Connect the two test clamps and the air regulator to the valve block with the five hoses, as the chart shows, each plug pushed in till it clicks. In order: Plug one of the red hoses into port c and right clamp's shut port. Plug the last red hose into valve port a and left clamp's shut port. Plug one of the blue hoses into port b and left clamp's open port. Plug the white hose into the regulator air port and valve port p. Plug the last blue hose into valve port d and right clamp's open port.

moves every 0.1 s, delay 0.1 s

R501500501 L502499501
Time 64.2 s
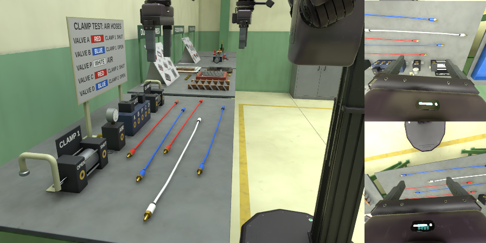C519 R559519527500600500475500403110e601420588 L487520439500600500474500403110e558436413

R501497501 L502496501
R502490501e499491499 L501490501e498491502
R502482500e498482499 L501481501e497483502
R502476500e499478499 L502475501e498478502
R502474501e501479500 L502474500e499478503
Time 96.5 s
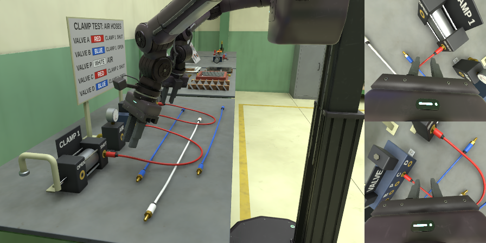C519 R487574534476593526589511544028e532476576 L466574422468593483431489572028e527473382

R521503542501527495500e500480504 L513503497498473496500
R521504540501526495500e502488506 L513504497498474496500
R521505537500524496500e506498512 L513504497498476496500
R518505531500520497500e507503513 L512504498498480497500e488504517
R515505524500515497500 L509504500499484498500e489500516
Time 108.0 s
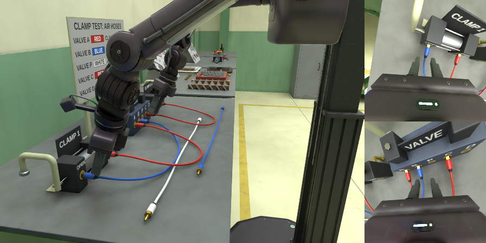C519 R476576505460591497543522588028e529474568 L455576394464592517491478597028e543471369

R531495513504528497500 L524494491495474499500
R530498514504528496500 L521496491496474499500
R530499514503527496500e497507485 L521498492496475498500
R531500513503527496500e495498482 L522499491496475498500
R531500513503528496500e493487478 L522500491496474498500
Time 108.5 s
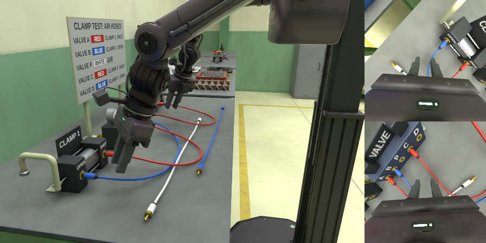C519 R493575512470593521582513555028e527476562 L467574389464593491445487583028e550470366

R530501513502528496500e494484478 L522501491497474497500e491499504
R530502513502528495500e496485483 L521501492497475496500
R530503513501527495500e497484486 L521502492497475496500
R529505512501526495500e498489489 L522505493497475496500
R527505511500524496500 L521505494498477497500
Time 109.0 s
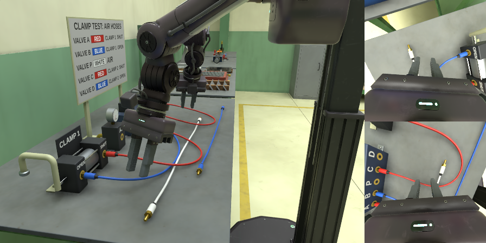C519 R509576519493594534600505507028e525468554 L479576384480594472412495547028e546471368

R524505509500520497500e499495498 L518505494499481497500
R520505507500516497500e499494496 L515504496499485497500
R513504504500511498500 L511503498499490498500
R509503503499506498500 L507502499499494499500
R504501502499502499500
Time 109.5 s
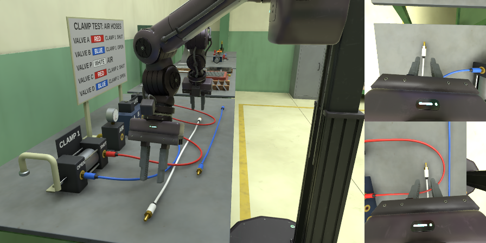C519 R517579523507594534598500480028e526467555 L486579382492594467403500523028e542472370

R502500501500501500500 L501499501500499500500
L501499500
hold
hold
R502503503 L501502498
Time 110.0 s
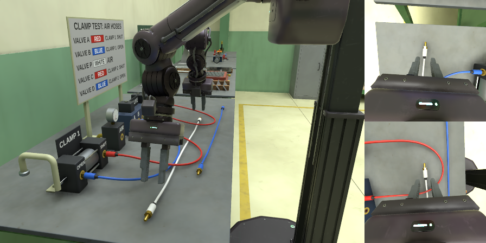C519 R517579523507594534598500479028e526468555 L486579382492594467403500523028e542472370

R502507506 L500507496
R503512509 L500512493
R503516510 L500515491
R503518509 L500517492
R503518507 L500518494
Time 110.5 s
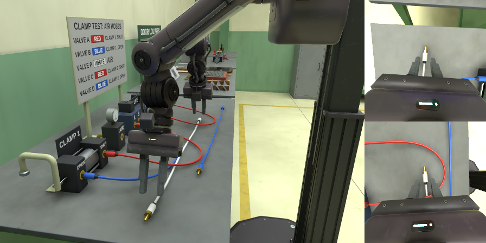C519 R518586527507594534598500479028e526472557 L485586378492594467403500522028e541474371

R503517505 L500517496
R501515504 L501514497
R501511502 L501509499
R501506501 L501505500
hold
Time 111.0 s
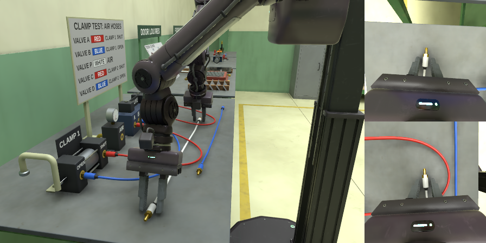C519 R519594528507594534598500479028e526477556 L485594376492594467403500523028e539477373

hold
R502499501500501500472 L502499501500500500472
hold
R501500500
hold
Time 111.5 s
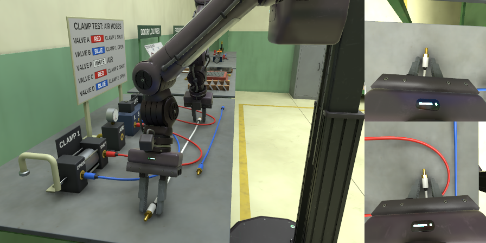C519 R519594528507594534598500478028e526477556 L485594376492594467403500523018e539477373

hold
R501499501
hold
hold
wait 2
R501491501500498501500 L500491501500502500500
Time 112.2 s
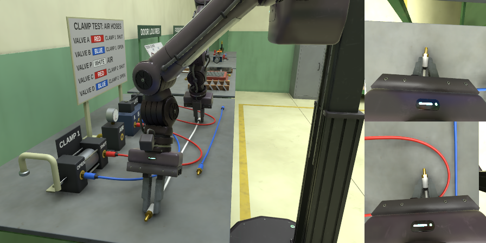C519 R519594528507594534598500478014e526477556 L485594376492594467403500523014e539477373

R499481501500496501500 L499481502500504501500
R494467501499490502500e498472503 L497466507501509502500
R489456500499484503500 L494455513502515502500
R485455499498480503500 L492454519503519502500
R482460498498477503500 L490459524504522502500
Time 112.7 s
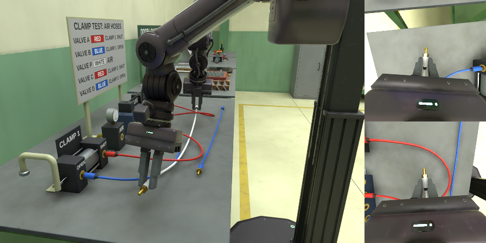C519 R514575527496595532600504502014e527461560 L482575381482594472410496544014e549471366

R479467496498475504500 L489467529504524502500
R478473494497475504500 L489472533504524502500
R479478493496475503500e507478508 L491477537504523501500
R479482492496475503500 L493482542505523501500
R480487491496475503500 L495487548505524501500
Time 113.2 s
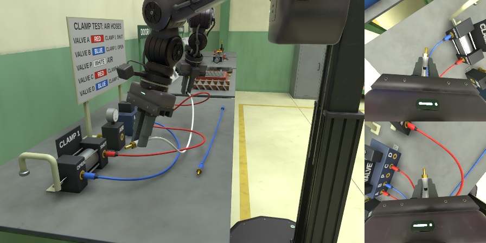C519 R501561524477595520587512548014e530447565 L476561400471595491439489578014e552469365

R481491489496475503500 L497491551505523501500e484496507
R481497487496475502500e504504514 L498496555504523501500
R482502486496475502500e502511514 L499501557504524501500
R483507486496476503500 L501508558504523500500
R484511485497476503500e499516508 L501512557504522501500
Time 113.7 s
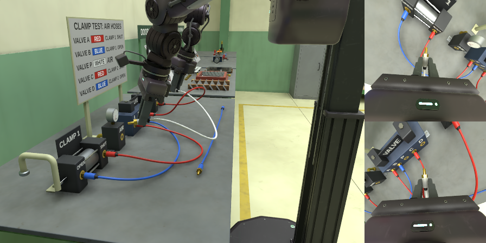C519 R491561516468595499555519581014e532448572 L474561431471595512479481596014e541468370

R484518486497477503500e498524508 L500519555504521502500
R483525488497479504500e497530506 L497525551504519503500
R481532492498483505500e497536504 L492531542504516503500
R480535496499488505500e498542503 L488535531503512504500
R482533499499493504500 L486532520502507504500
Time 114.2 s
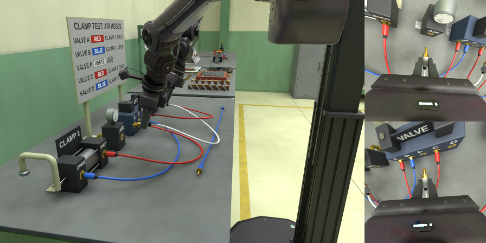C519 R480576510464592484522525594014e531466575 L470576456473592528513475596014e526474383

R486526501499496503500e499527495 L487526510502503503500
R491517501500498503500e501521499 L492518504501501502500
R496510501e502518500 L496510501500500502500
R499505502e501508500 L498504500
Re500504499
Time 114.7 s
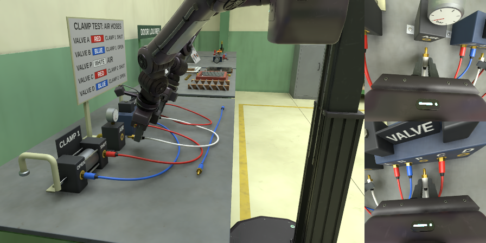C519 R475586510462591482517526595014e531476574 L465586459470591530517474595014e522479388

hold
hold
hold
R499499500 L499499501
R497499501500499500500 L496499501
R496499501 L495499501
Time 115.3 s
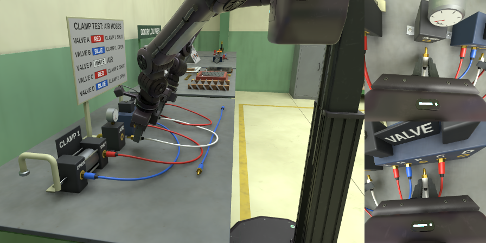C519 R474586510462591482517526595014e531476574 L464586459470591530517474595014e522479389

R495499501 L496498501
R496499501 L496498501500500501500
R496499502 L495499502
R496499502 L496499502
R496499502 L496499502
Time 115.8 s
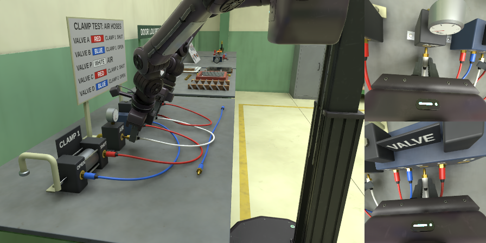C519 R470586511462591482516526595014e531476573 L461586459470590530517474595014e521479390

R496499501 L496499502
R496499501 L496499501
R495499502 L495498501
R494499502 L494499501
R493499502 L492499502
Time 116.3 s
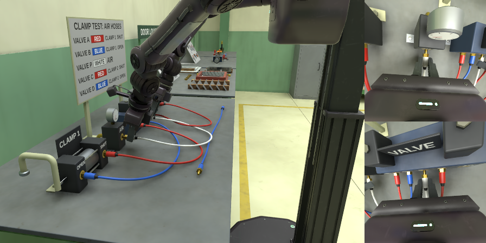C519 R469586511463591482516526595014e531477572 L459586460471591530518474595014e520480392

R491499502 L491499502
R489499503 L490499502
R491499502 L490499502
R489499503 L489499502
R487499503 L487499503
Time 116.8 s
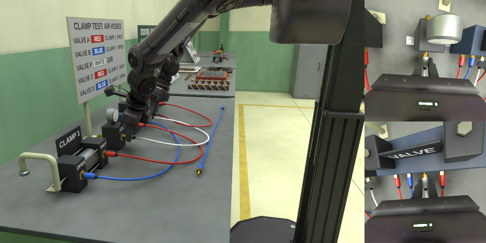C519 R467586511464591482516525595014e530477571 L458586460471591530518475595014e519480394

R485500503 L484499503
R483500504 L483499504501499502500
R483500504 L484499503
R499500501500500501500 L498500501500500501500
hold
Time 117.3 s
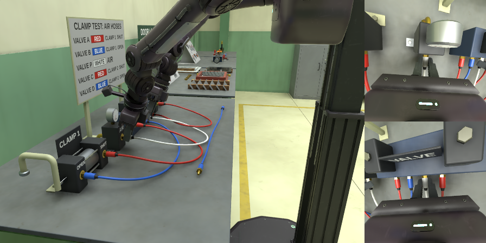C519 R466586511464591482516525595014e530478570 L456586460472591530518475595014e518480395

hold
R498500501 L497500501
hold
hold
R503499500500501502500 L502499500501499502500
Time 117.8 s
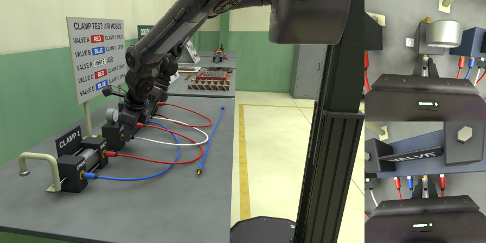C519 R466586511463591482516525595014e530477571 L456586460472591530518475595014e518480394

R507499499 L506499499
R509499499 L508498499
hold
hold
R505499500500499499515 L504498500500500500515
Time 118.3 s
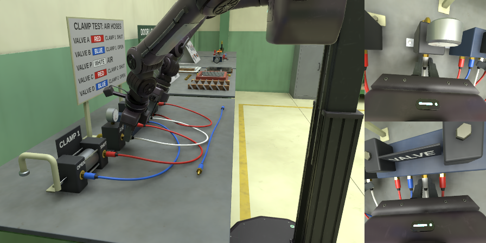C519 R466586511461590482517526595014e531477572 L456586460470590530518474595014e520480391

R503499501 L502498500
R502499500 L501498500
R503498501 L502497500
R507491503500501500500 L505491497499499500500
R512485507500504500500 L509485495499496500500
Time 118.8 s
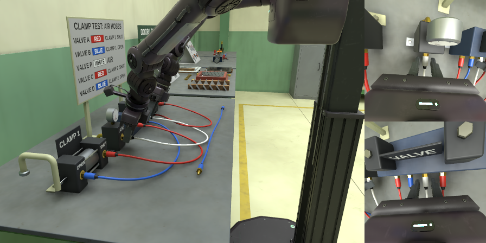C519 R467584511462591482517525595029e531476573 L457584459470591530517474595029e520479391

R526481516501512500500 L520481491498489500500
R541480525503519499500 L530479485497482501500
R549483530504524498500e510491520 L536483482496478500500
R551489533504527498500e509496516 L537489481495475499500
R550494534504528498500e507500513 L535494481495474499500
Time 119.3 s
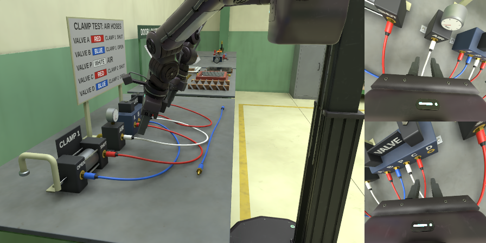C519 R488575525460592501550521584029e536471585 L473575451463592513483480597029e528476382

R549497535504528497500e506503509 L534497481496474499500
R548499535503528496500e506504507 L533499482496474498500
R549501535503528495500 L533500482495474497500e490504511
R549501536503528495500e505500506 L533501482495474497500e488504513
R549502535503528495500e503493505 L533502482496473497500e488504513
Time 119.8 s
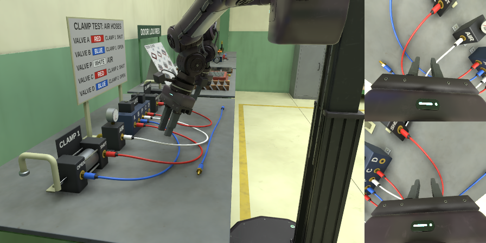C519 R514574544474593524587512547029e540472591 L491574441466593487438488578029e526477383

R548503535502528495500e503489505 L533503482496473496500e486500516
R548504534502528495500e509493511 L533503482496474496500e485496515
R547505532501527495500e516501517 L532504483497475496500e487492515
R545506530500525495500 L531506484497476496500e488491513
R538506525500521496500 L527506487498480496500e492493511
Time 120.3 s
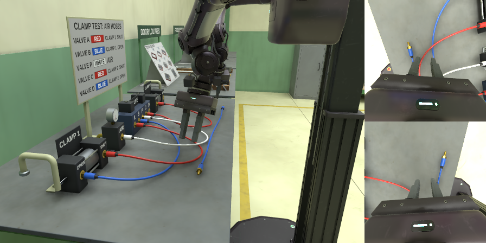C519 R539577563497594534600504498029e548470599 L509577432483594470408496540029e520475389

R530506519500516497500 L522505490499485497500e495493506
R520504512500511498500 L515504492499490498500e497497504
R513502506500507499500 L509503495499494499500
R506501502 L504501498500497499500
R502500501 L502500499
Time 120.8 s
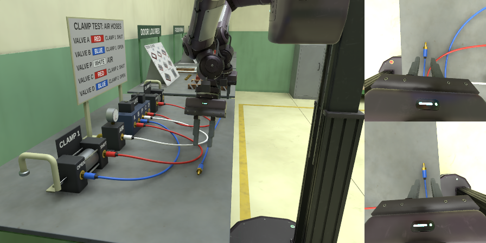C519 R549579569507594533598500479029e554471605 L516579428492594467403500523029e519473391

hold
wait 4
R500499499
hold
hold
hold
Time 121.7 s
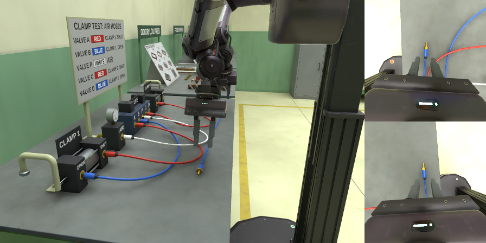C519 R549579569507594533598500479029e554471604 L516579428492594467403500523029e520473390

R501504503 L500503498
R501508506 L499507495500499500500
R502512508500501500500 L498512493
R502516509 L498517492500499500500
R502519508 L498519492
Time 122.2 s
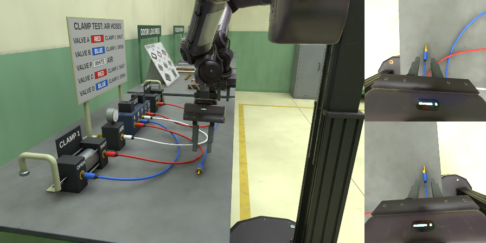C519 R549584572507594533598500478029e556473606 L515584426493594466402500522029e521476390

R501519507 L499518493
R501517505e503512500 L500517496
R501514503e506515501 L500515498
R501510501500501500500 L500510499
R501506501 L501506499
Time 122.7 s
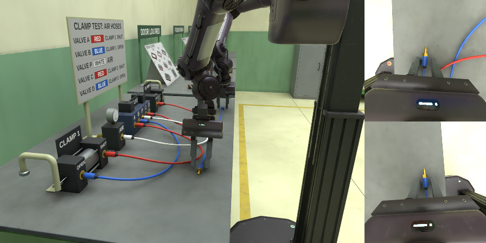C519 R549593575508594533598500478029e558479606 L514593423493594466402500522029e521480390

hold
R501500499
R501500499500500500472 L501499500500499500471
hold
hold
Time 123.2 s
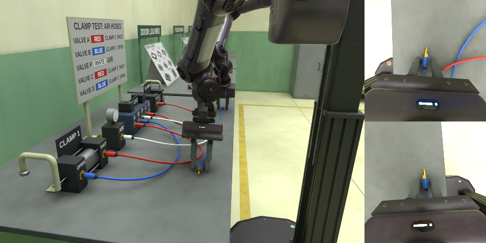C519 R549594575508594533597500478029e557480606 L514594423493594466402500521029e521480390

L501500500
hold
hold
hold
hold
R500492500500498501500 L500491501500502501500
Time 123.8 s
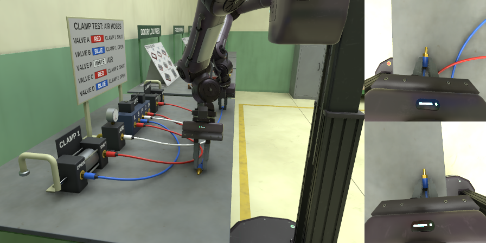C519 R549594575508594533597500478014e557480606 L514594423493594466402500521014e521480390

R498481501500496501500 L498481502501504501500e501488497
R490467503499491502500 L493467508501509501500
R483457505499484502500 L488457515502515502500
R475456507499479503500 L483456524503519503500
R469460508498476504500 L479460532503522502500
